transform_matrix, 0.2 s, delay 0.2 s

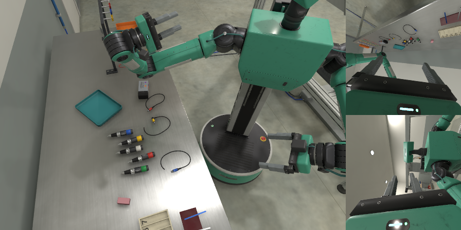R 357 -401 559, -62 75 22, 0 28 -96, 34. L 585 -12 303, -13 -84 -53, 99 -17 1, 110. Camera 999 -200 936, -57 -19 -80, -31 95 0
right matrix: 0.785 -0.004 -0.619 0.357 0.596 0.277 0.754 -0.401 0.168 -0.961 0.220 0.559; gripper: 0.034
left matrix: 0.098 0.986 -0.134 0.585 0.524 -0.165 -0.835 -0.012 -0.846 0.012 -0.533 0.303; gripper: 0.110

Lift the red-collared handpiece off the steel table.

right matrix: 0.942 -0.007 -0.335 0.372 0.333 -0.084 0.939 -0.397 -0.035 -0.996 -0.077 0.526
left matrix: 0.099 0.986 -0.133 0.585 0.524 -0.165 -0.835 -0.012 -0.846 0.013 -0.533 0.303
